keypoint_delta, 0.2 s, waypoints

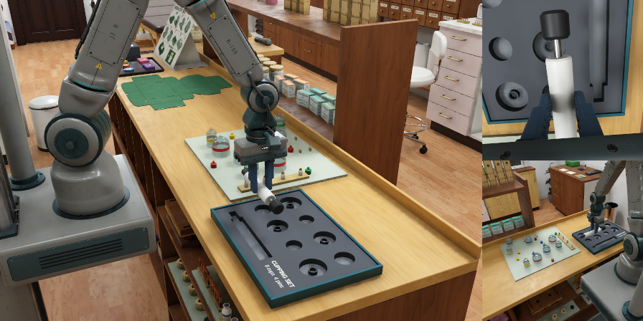R 36 543 976, 1 100 1, -93 2 -38, 26. Base. Camera 649, -1 44 90, 100 2 0

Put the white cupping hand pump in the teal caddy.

R485510453476501488524500508 B500500500
